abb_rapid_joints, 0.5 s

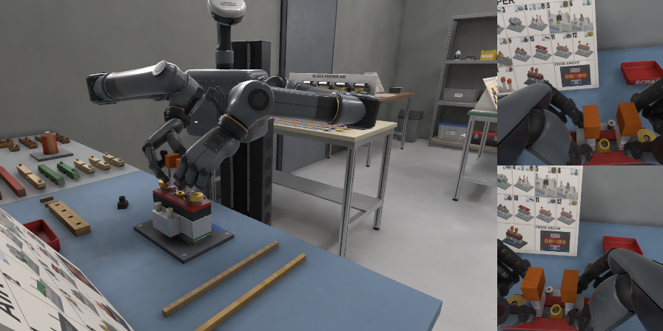R joints 88 25 -66 90 -130 87 -56, 547 158 135, 19 47 -86, 84 -53 -10, 8, tips 16 30 123, 25 63 124, 6 45 64, -14 42 56. L joints 32 81 -24 120 84 -59 55, 568 224 134, -11 -48 -87, -99 0 13, 8, tips 15 -29 123, 25 -62 125, 6 -45 63, -14 -43 56. Torso joints 536. Base. Camera 1068 626 375, -85 -44 -30, -46 89 0
T_ROB_R: MoveAbsJ [87.7,25.4,-65.6,90.1,-129.8,87.0,-56.0], vmax, fine, tool0;
T_ROB_R: g_MoveTo 7.5;
T_ROB_R: Set_thumb [16.4,30.0,123.1];
T_ROB_R: Set_index [25.0,62.9,124.4];
T_ROB_R: Set_middle [5.6,45.2,63.7];
T_ROB_R: Set_ring [-13.5,42.4,56.4];
T_ROB_L: MoveAbsJ [31.5,81.0,-24.1,120.1,84.1,-58.5,55.4], vmax, fine, tool0;
T_ROB_L: g_MoveTo 7.6;
T_ROB_L: Set_thumb [15.2,-29.4,122.7];
T_ROB_L: Set_index [24.9,-61.9,124.7];
T_ROB_L: Set_middle [5.6,-45.0,63.0];
T_ROB_L: Set_ring [-13.6,-42.8,56.4];
Set_torso [535.9];
Set_base [0.0,0.0,0.0];

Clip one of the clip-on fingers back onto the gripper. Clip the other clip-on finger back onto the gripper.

T_ROB_R: MoveAbsJ [86.1,27.0,-66.1,91.4,-130.2,83.0,-58.5], vmax, fine, tool0;
T_ROB_R: g_MoveTo 0.0;
T_ROB_R: Set_thumb [22.8,54.3,114.0];
T_ROB_R: Set_index [22.9,38.9,113.5];
T_ROB_R: Set_ring [-13.4,42.5,56.4];
T_ROB_L: MoveAbsJ [30.0,80.4,-23.9,119.3,84.8,-57.0,54.4], vmax, fine, tool0;
T_ROB_L: g_MoveTo 0.0;
T_ROB_L: Set_thumb [23.2,-53.4,114.7];
T_ROB_L: Set_index [22.9,-38.0,114.4];
T_ROB_L: Set_middle [5.6,-45.0,62.9];
T_ROB_L: Set_ring [-13.5,-42.8,56.3];
